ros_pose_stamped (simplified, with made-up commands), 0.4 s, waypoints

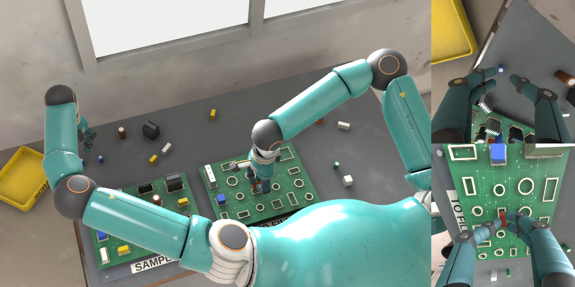R 343 90 66, 5 1 -100, 99 12 5, 5, tips 0 -11 145, 12 10 147, -12 12 146. L 536 542 56, 0 0 -100, 59 -81 0, 22, tips 0 20 145, 12 -19 146, -12 -19 146. Base. Camera -328 350 1289, 55 -12 -83, -20 -98 1
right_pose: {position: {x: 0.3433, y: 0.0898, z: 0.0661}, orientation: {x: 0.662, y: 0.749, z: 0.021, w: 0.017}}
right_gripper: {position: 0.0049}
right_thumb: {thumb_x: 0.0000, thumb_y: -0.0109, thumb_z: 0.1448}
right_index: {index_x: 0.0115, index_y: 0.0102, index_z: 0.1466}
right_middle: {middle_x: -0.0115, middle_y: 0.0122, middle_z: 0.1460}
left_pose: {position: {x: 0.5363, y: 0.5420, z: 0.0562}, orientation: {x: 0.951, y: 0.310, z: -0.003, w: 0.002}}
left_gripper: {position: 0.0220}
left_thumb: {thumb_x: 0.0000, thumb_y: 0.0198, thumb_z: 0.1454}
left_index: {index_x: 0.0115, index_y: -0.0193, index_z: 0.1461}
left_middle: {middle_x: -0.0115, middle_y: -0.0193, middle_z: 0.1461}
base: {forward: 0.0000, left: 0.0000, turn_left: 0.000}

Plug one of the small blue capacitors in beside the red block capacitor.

right_pose: {position: {x: 0.3439, y: 0.0898, z: 0.0634}, orientation: {x: 0.663, y: 0.748, z: 0.021, w: 0.016}}
right_gripper: {position: 0.0000}
right_thumb: {thumb_x: 0.0000, thumb_y: 0.0153, thumb_z: 0.1295}
right_index: {index_x: 0.0115, index_y: -0.0115, index_z: 0.1359}
right_middle: {middle_x: -0.0115, middle_y: -0.0080, middle_z: 0.1366}
left_pose: {position: {x: 0.5359, y: 0.5419, z: 0.0532}, orientation: {x: 0.950, y: 0.313, z: -0.001, w: 0.002}}
left_gripper: {position: 0.0223}
left_thumb: {thumb_x: 0.0000, thumb_y: 0.0198, thumb_z: 0.1455}
left_index: {index_x: 0.0115, index_y: -0.0195, index_z: 0.1461}
left_middle: {middle_x: -0.0115, middle_y: -0.0195, middle_z: 0.1461}
